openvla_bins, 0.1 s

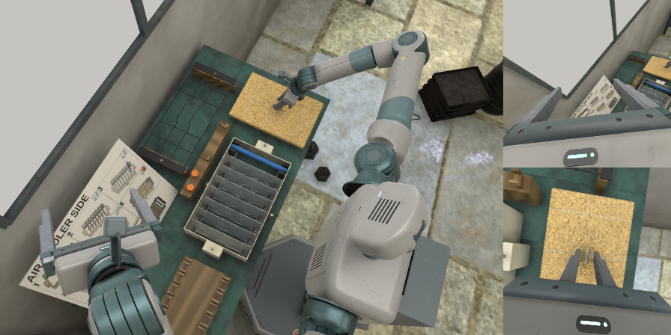R 113 -268 1598, -36 20 91, 43 -83 35, 32. L -267 68 643, -48 -41 78, 88 -23 42, 128. Base. Camera 1460, 7 -36 -93

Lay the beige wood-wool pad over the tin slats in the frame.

127 129 131 128 128 128 64 128 128 128 128 128 128 255 128 128 128
